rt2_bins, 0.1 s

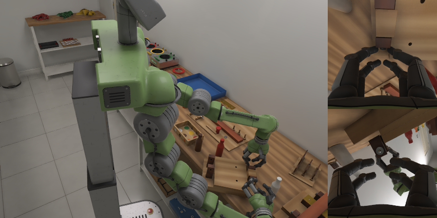R 543 -250 94, 45 88 -12, -78 46 42, 30, tips 18 -23 130, 18 23 131, -18 23 131, -18 -23 131. L 603 -122 76, -1 0 -100, -89 46 1, 19, tips 18 18 146, 18 -17 146, -18 -10 145, -18 10 145. Base. Camera -64 -740 961, 24 77 -59, 96 -27 4

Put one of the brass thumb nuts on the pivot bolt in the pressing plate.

0 128 127 129 128 128 128 194 128 128 128 128 128 128 128 128 128 128 128 128 132 137 137 130 125 128 225 128 126 128 128 130 128 128 130 128 128 126 128 128 128 128
